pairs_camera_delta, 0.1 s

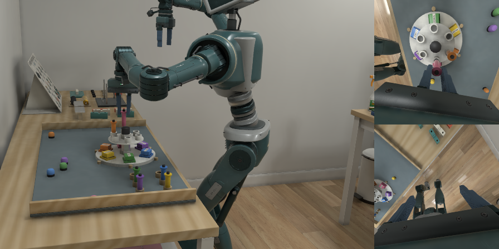R -105 -378 1960, -4 96 27, 31 -24 92, 110. L -235 -49 1566, -4 96 26, -100 -4 0, 22. Base. Camera 557, 4 -96 -27

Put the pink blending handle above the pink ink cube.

R: position x=+0 y=+0 z=+0 | L: position x=-1 y=+8 z=+3 rotation rx=+0.1 ry=+0.1 rz=+0.1 grip=-9 | base forward=+0 left=+0 turn_left=+0.0
